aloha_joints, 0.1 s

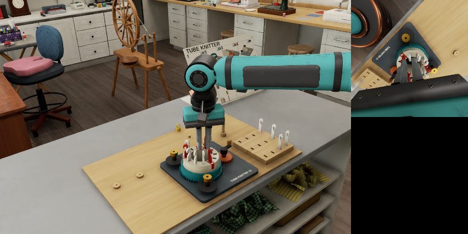R joints -32 -6 100 0 85 64, 515 286 152, 0 0 -100, 52 85 0, 13. Camera -82 839 674, 71 -54 -46, -62 -78 -5
[-0.561, -0.103, 1.754, 0.002, 1.487, 1.111, 0.12]

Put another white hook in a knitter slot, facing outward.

[-0.518, -0.137, 1.757, 0.002, 1.519, 0.931, 0.12]
